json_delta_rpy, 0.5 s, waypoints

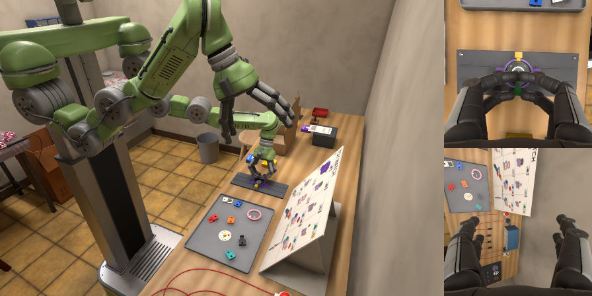R 694 -93 486, 41 11 -90, 90 8 42, 126, tips 18 -74 147, 18 74 147, -18 74 147, -18 -74 147. L 580 276 30, -1 -38 -93, -100 0 1, 0, tips 18 7 130, 18 -6 130, -18 -13 130, -18 12 131. Base. Camera 866 -565 748, -41 74 -53, 89 46 -5

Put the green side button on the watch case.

{"left": {"position": {"x": -0.7, "y": -0.3, "z": 1.1}, "grip": 0.19, "thumb": {"thumb_x": 0.0, "thumb_y": 16.2, "thumb_z": 1.0}, "index": {"index_x": 0.0, "index_y": -16.3, "index_z": 1.1}, "middle": {"middle_x": 0.0, "middle_y": -11.0, "middle_z": 0.0}, "ring": {"ring_x": 0.0, "ring_y": 12.0, "ring_z": 0.0}}, "base": {"forward": 0.0, "left": 0.1, "turn_left": 0.0}}
